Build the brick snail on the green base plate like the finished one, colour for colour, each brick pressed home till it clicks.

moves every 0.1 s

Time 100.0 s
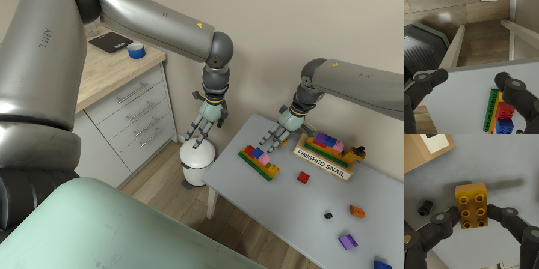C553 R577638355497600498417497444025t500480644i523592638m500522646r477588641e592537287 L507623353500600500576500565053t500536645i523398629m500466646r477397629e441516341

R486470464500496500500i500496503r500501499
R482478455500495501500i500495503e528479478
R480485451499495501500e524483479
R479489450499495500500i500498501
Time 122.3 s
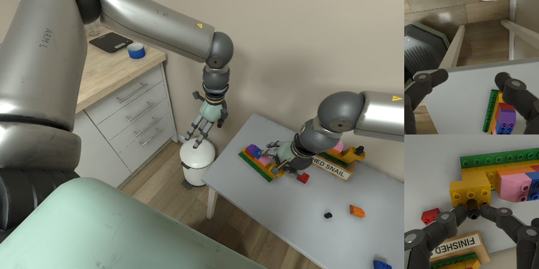C553 R566630319507598518436491576013t500486644i523579645m500517646r477579645e616529268 L507623353500600500576500565053t500536645i523398629m500466646r477397629e441516342

R501488497t500494500i500503498m500504500r500503498
R503481494t500488500i500513493m500509500r500513493
R513483485t500486501i500517490m500511501r500514492
R526492472498500502500t500490501i500516489m500507501r500513491
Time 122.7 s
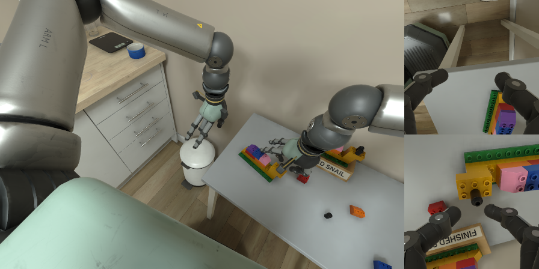C553 R569624316507598518436491576030t500477644i523590639m500524646r477589640e619526263 L507623353500600500576500565053t500536645i523398629m500466646r477397629e442516341

R535502463496499503500i500511491m500503500r500511492e532504456
R539509459496499504500t500498500i500508494r500510492e530508451
R539512459495500504500i500505496r500507494
R538513459495500504500
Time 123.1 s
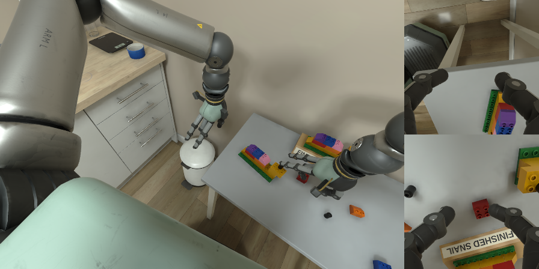C553 R585627299501599512435492576038t500472645i523601630m500527646r477600631e632529242 L506623353500600500576500565053t500536645i523398629m500466646r477397629e441516342

R536515460495499504500i500501499r500502498
R532517464496499504500
R523519474497500502500
R512518487e502507491
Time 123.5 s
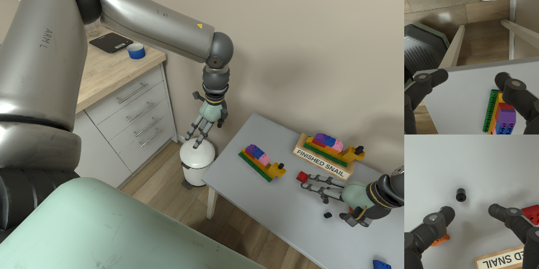C553 R598635285495600506435492576038t500472645i523602630m500527646r477602629e638537222 L506623354500600500576500565053t500536645i523398629m500466646r477397629e441516342

R504513495
R500505499500500500500
hold
hold
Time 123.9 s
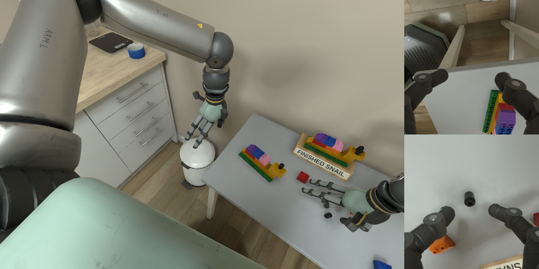C553 R600639283495600506435493576038t500472645i523602629m500527646r477602629e639537221 L507623353500600500576500565053t500536645i523398629m500466646r477397629e441516342

hold
hold
R498499501
hold
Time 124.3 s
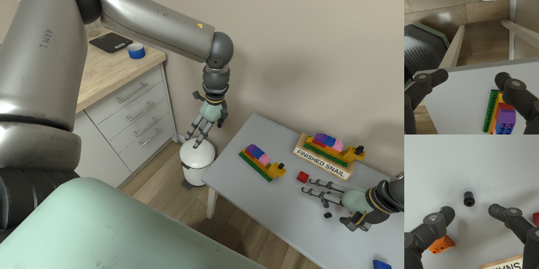C553 R600638284495600506435493576038t500472645i523602629m500527646r477602629e638537222 L507623354500600500576500565053t500536645i523398629m500466646r477397629e441516342

hold
hold
R500504499t500502500m500498500
R501509499t500505500m500496500
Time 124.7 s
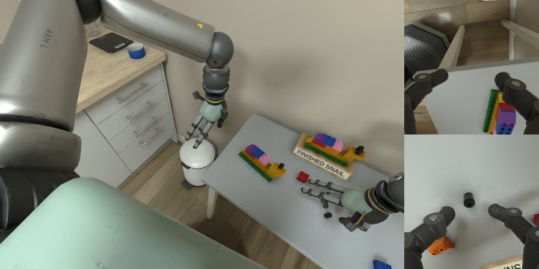C553 R600640283495600506435493576036t500472645i523602629m500526646r477602629e639538222 L507623354500600500576500565053t500536645i523398629m500466646r477397629e441516342

R501512499m500496500
R500512499t500505500m500496500
R499510499t500504500m500496500
R499507500t500504500m500496500
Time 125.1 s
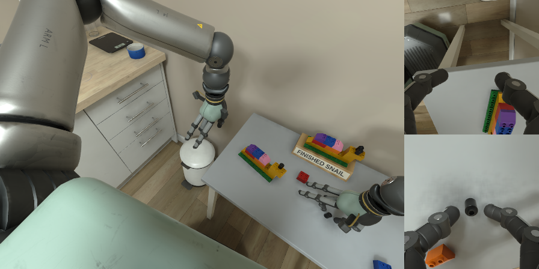C553 R600645283495600506435493576026t500478645i523602629m500521646r477602629e639540223 L507623353500600500576500565053t500536645i523398629m500466646r477397629e441516342

Rt500504500m500496500
Rt500504500m500496500
Rt500504500m500496500
Rt500504500m500496500
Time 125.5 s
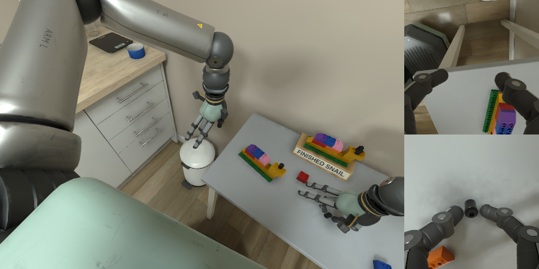C553 R600646283495600506435493576017t500482645i523602629m500517646r477602629e639541223 L507623353500600500576500565053t500536645i523398629m500466646r477397629e441516342

Rt500504500m500496500
R499497499t500504500m500496500
R498488500t500499500m500499500
R494477503t500511495i500498502m500482492r500498502
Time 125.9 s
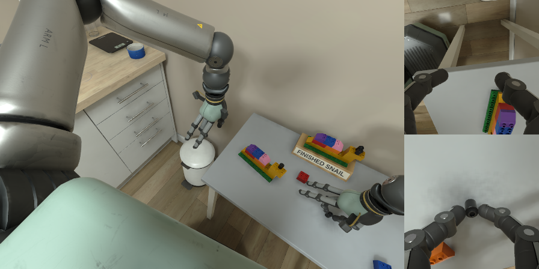C553 R600642284495600506435493576014t500484645i523602629m500515647r477602629e638540223 L506623353500600500576500565053t500536645i523398629m500466646r477397629e441516342

R483468514t500522489i500494505m500466480r500496503
R471465525t500531482m500457469r500494505e490478536
R461470533i500494505m500459471r500494505e485477549
R456477537i500494505m500458471r500494505e480481554
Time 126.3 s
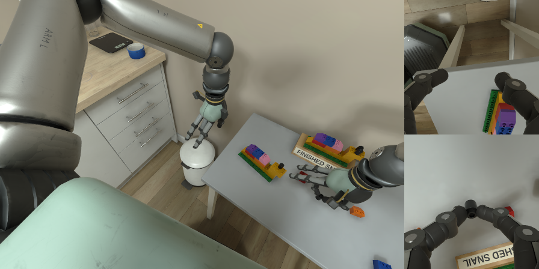C553 R589630293496600506435493576009t500486644i523597634m500512645r477597634e635532236 L507623354500600500576500565053t500536645i523398629m500466646r477397629e441516342

R455479538i500493505m500458470r500493505
R455480537i500493505r500493504
R457485535r500493504
R461491533i500495503r500493504e470494542
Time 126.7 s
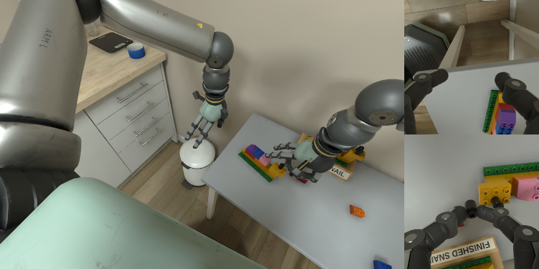C553 R567622312496600505435493576009t500486644i523589640m500512645r477588640e623526258 L507623353500600500576500565053t500536645i523398629m500466646r477397629e441516342

R474503522r500494504e478500529
R487512510r500494503
R497512502i500497501r500494503
R500507500i500497501r500495503
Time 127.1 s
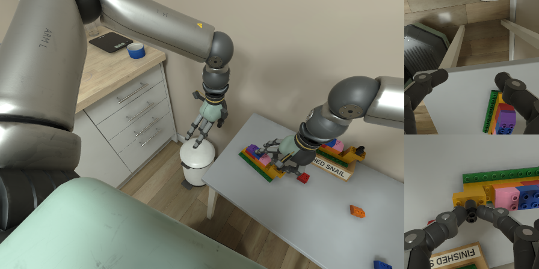C553 R562626316496600505435493576009t500486644i523584642m500512645r477580644e617527266 L507623353500600500576500565053t500536645i523398629m500466646r477397629e441516341

Ri500497502
Ri500495502r500498501
hold
Ri500498501
Ri500498501
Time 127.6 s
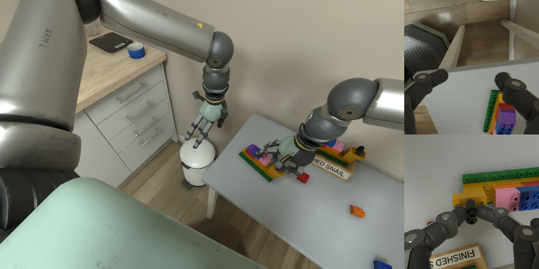C553 R562626316496600506435493576009t500486644i523579645m500512645r477578645e617528266 L507623353500600500576500565053t500536645i523398629m500466646r477397629e441516341

hold
R500500498
R501500498
hold
hold
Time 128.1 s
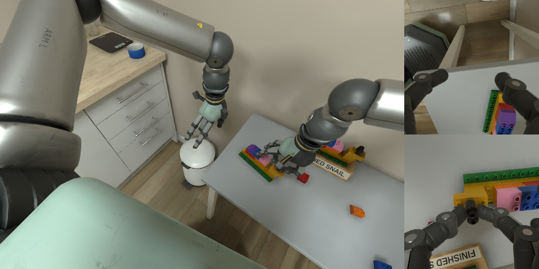C553 R563626316496600506435493576009t500486644i523577645m500512645r477578645e617528266 L507623353500600500576500565053t500536645i523398629m500466646r477397629e441516341

hold
R500500499
R501502500500500501500
R502503501
R501504501501500501500
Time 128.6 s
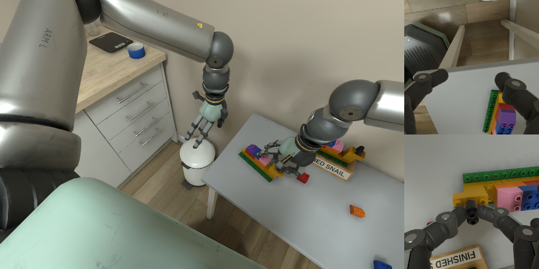C553 R563627317495600506435492576009t500486644i523577645m500512645r477578645e618528266 L507623353500600500576500565053t500536645i523398629m500466646r477397629e441516341

R500504500
R500503499
hold
R500501499
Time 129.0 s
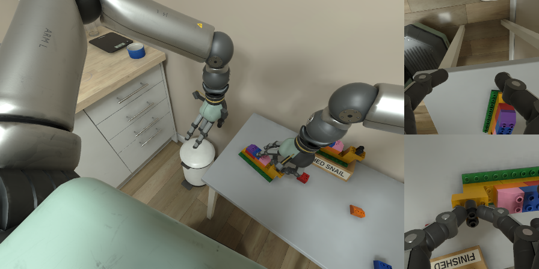C553 R563629317494600506435491576009t500486644i523577645m500512645r477578645e618530266 L507623353500600500576500565053t500536645i523398629m500466646r477397629e441516341

R500501499
R500501499
R500501499
R500502499
R500503499
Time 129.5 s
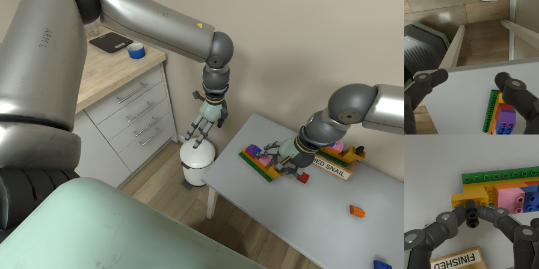C553 R563630317494600507435491576009t500486643i523577645m500512645r477578645e618530266 L507623353500600500576500565053t500536645i523398629m500466646r477397629e441516342

hold
R500502499
R500502499
R500502499
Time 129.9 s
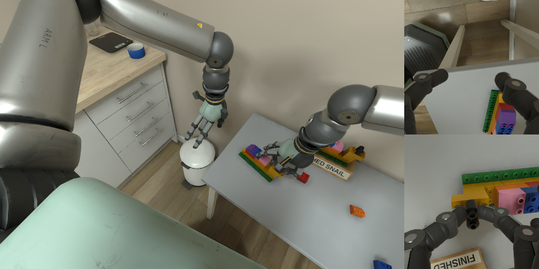C553 R563630317494600507435491576009t500486643i523577645m500512645r477578645e618530266 L507623353500600500576500565053t500536645i523398629m500466646r477397629e441516342

R500503499
R500504499
R500499499
hold
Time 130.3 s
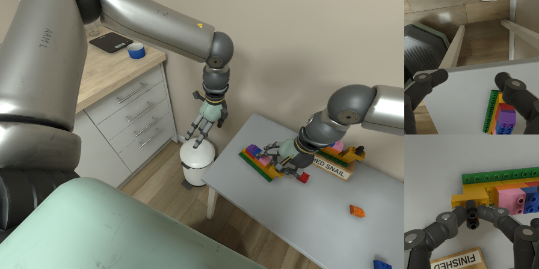C553 R563630317494600506435491576009t500487643i523577645m500513645r477578645e618530266 L507623353500600500576500565053t500536645i523398629m500466646r477397629e441516342

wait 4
Rt500522489m500466480
Rt500508497m500487495
Rt500499500m500500501
R500499499m500501500
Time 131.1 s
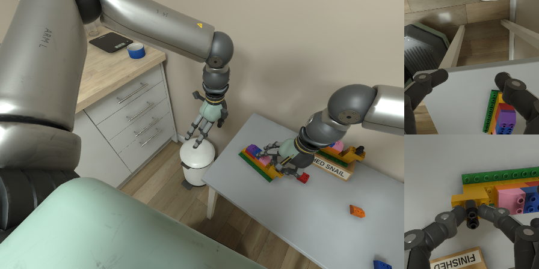C553 R563630317494600506435491576012t500485644i523577645m500514646r477578645e618530266 L507623353500600500576500565053t500536645i523398629m500466646r477397629e441516342

R500497499
R500493499t500500499m500500499
R500487499t500498499m500501499
R502483497t500492500i500508496m500507499r500508496
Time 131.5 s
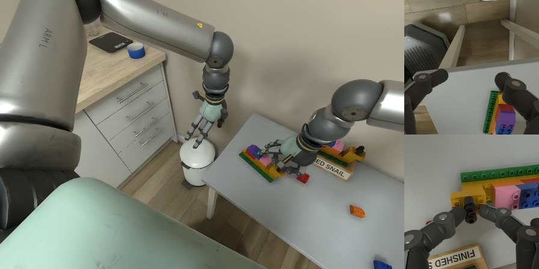C553 R563626317494600507435491576015t500483643i523578645m500516646r477578645e618529265 L507623353500600500576500565053t500536645i523398629m500466646r477397629e441516341

R508478492t500487501i500514492m500511500r500514492
R515475487t500486502i500514492m500513501r500514492
R521478483t500486501i500513491m500512501r500513491
R522483483t500489501i500512492m500510501r500511492e512490476
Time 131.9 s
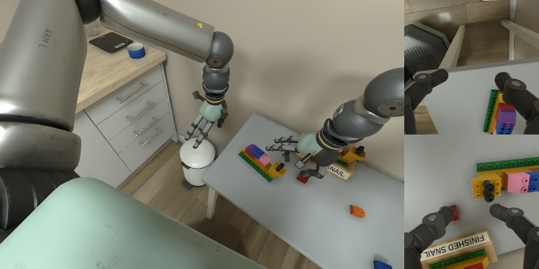C553 R571617311494600507435491576044t500469645i523594636m500530647r477594635e623524257 L507623353500600500576500565053t500536645i523398629m500466646r477397629e441516342

R517488486t500493500i500509493r500509493e507487481
R511492490i500506495e502487488
R505496495i500503497r500504497e500492495
Ri500502498
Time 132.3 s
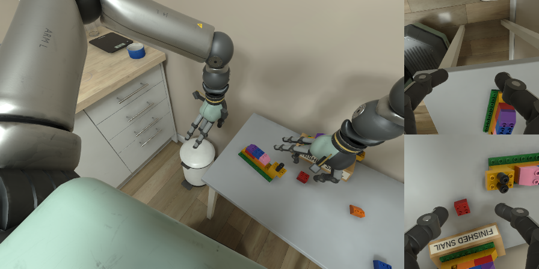C553 R575614308494600507435491576053t500464645i523601630m500534647r477603629e626519250 L507623353500600500576500565053t500536645i523398629m500466646r477397629e441516342

hold
hold
hold
hold
